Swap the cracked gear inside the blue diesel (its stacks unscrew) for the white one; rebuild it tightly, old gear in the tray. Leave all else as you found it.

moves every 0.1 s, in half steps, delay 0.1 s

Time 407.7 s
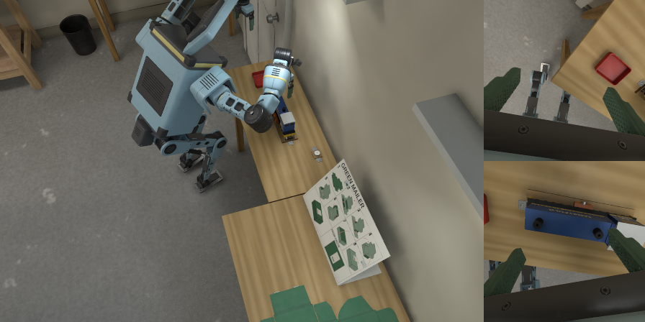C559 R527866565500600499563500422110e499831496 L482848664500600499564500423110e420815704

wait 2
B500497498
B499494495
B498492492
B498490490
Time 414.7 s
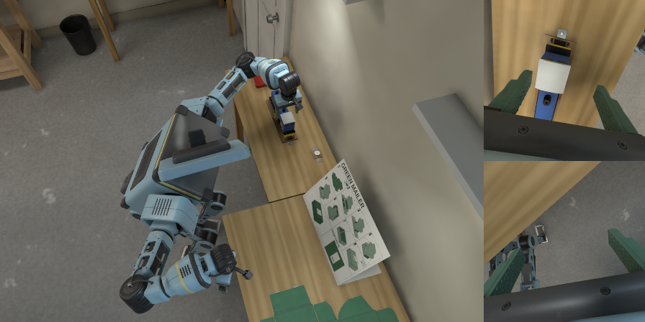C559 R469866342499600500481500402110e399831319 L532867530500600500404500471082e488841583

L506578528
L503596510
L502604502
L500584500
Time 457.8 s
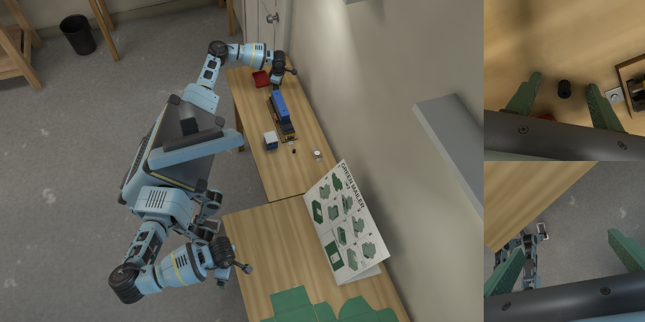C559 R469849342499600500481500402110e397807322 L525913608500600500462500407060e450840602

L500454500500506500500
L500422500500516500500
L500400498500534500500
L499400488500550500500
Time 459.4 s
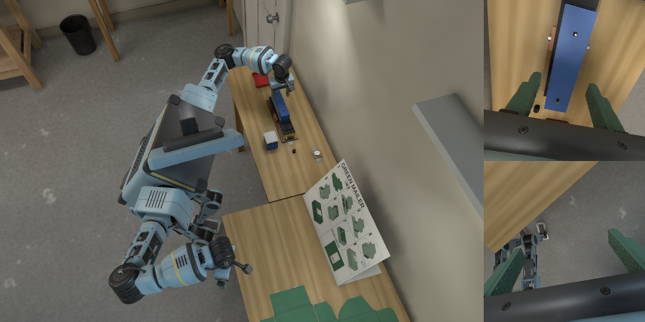C559 R469849342499600500481500402110e397807322 L526879563500600500404500472060e461843599

L500568500
L500542502500500498500
L500518502
L500504500
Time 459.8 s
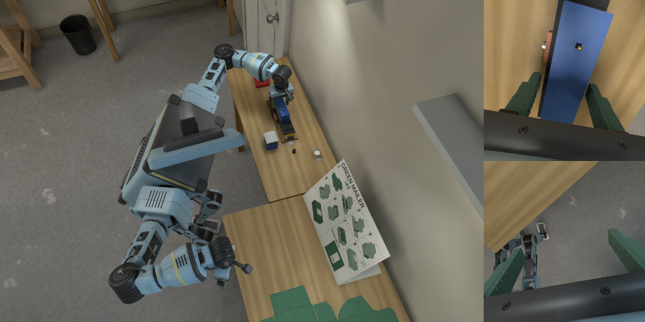C559 R469849342499600500481500402110e397808322 L526893563500600500404500472060e459843600

hold
hold
L500500500500500500476
hold
hold
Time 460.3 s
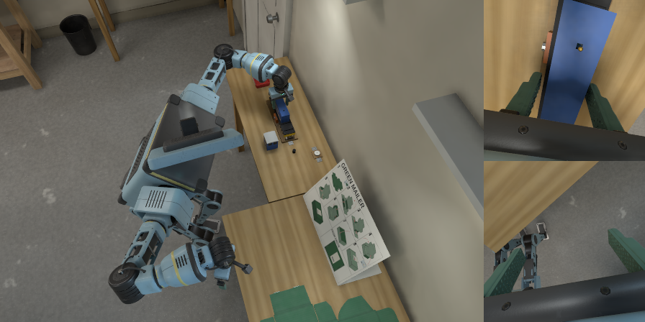C559 R469849342499600500481500402110e397808322 L526894563500600500404500472052e459843600

hold
L500490500
L500464500500502500494
L500434500
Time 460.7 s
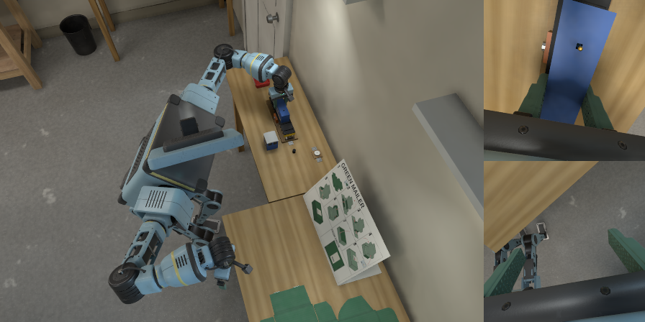C559 R469849342499600500481500402110e397808322 L526893563500600500404500472042e459843600

L500406500
L496398500500498500500
L486418505
L473458510
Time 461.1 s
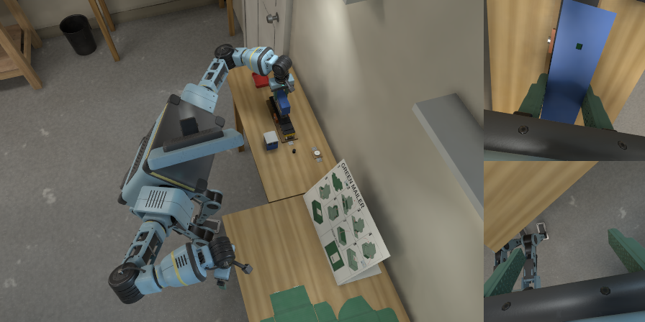C559 R469849342499600500481500402110e397807322 L526875563501600500404500472042e462843599

L453504519
L437544524
L430572527
L426586527e400452507
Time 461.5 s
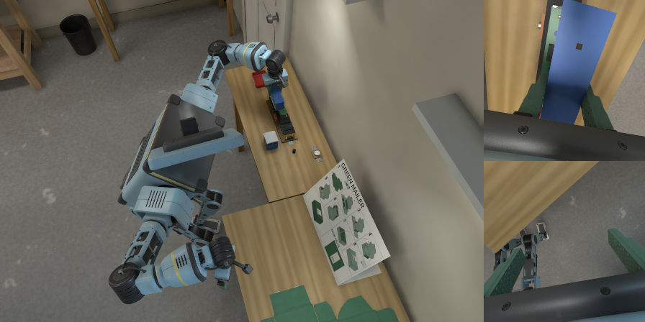C559 R469849342499600500481500402110e397808322 L517874567500600500404500472042e451837602

L426590529e408458500
L430588527e422464495
L437588524
L449582519
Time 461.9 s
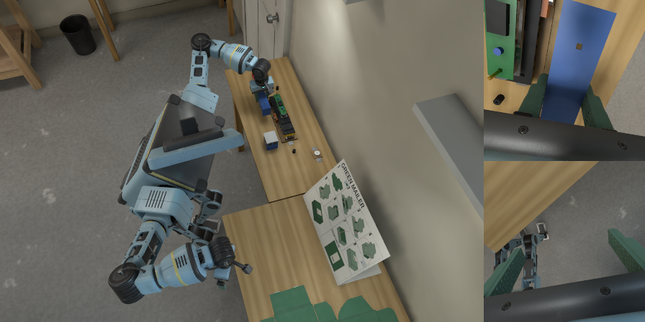C559 R469848342499600500481500402110e397807322 L501893573500600500404500472042e431827603

L471558512
L488536505
L496516502
hold
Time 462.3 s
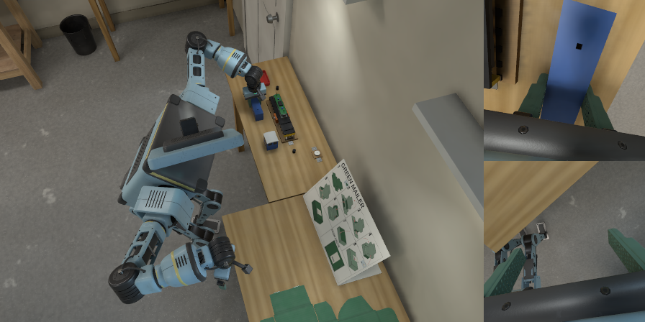C559 R469849342499600500481500402110e397808322 L494906575500600500404500472042e427825602

hold
hold
L500504500500500502511
hold
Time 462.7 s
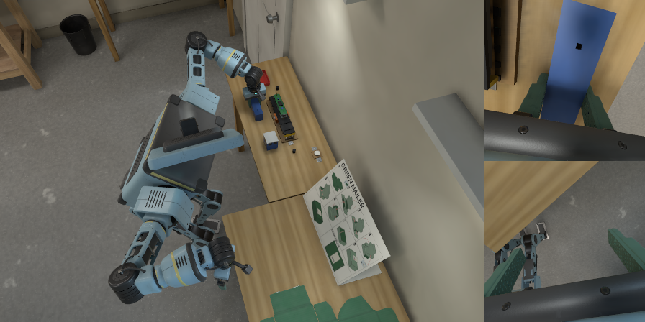C559 R469849342499600500481500402110e397808322 L494906575500600500404500472043e427824602

hold
hold
L500486500
L500456500
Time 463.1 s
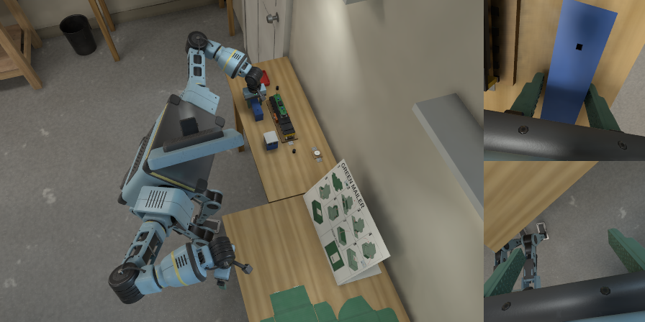C559 R469849342499600500481500402110e397808322 L494907575499600500404499472053e427825602

L502428500e478494497
L506416498e482500499
L522420493
L549436483
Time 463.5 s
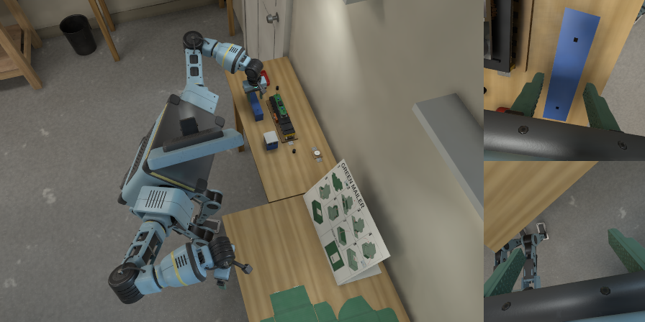C559 R469849342499600500481500402110e397807322 L495892575500600500404500472053e424824601

L576452471500500500500
L596464464
L600472463
L592480464
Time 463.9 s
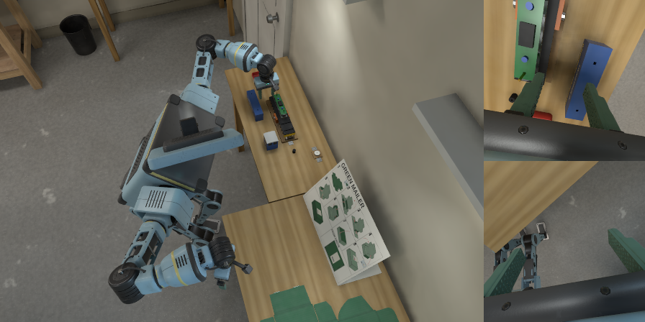C559 R469849342499600500481500402110e397807322 L512882569500600500404500472053e439831603

L574496471
L551522481
L527542490
L510544497
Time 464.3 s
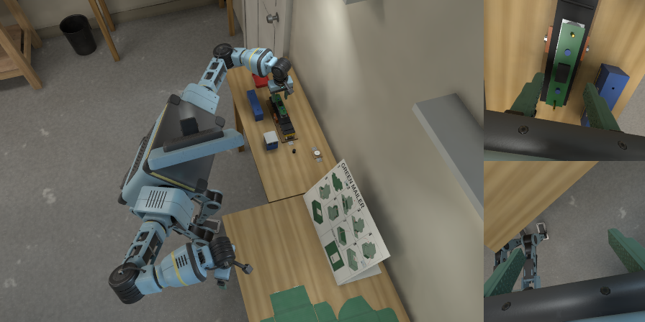C559 R469849342499600500481500402110e397807322 L526883563499600500404499472053e459842600

L502534500
L500518500
hold
hold
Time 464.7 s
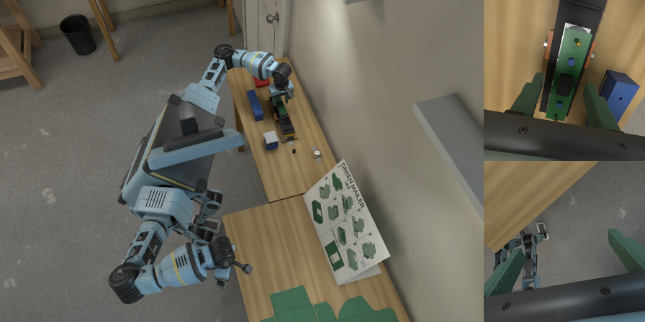C559 R469849342499600500481500402110e397807322 L526889563500600500404500472053e459843600

L498500500500500500460
L500500500500500500460
L500500500500500500460
L500500500500500500464
hold
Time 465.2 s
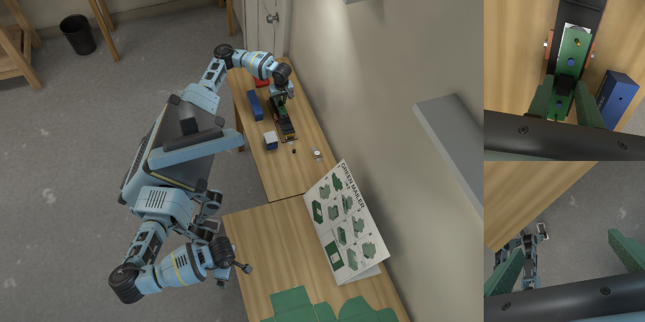C559 R469849342499600500481500402110e397807322 L526889563500600500404500472022e459843600

hold
L500498500
L500480500
L500456500
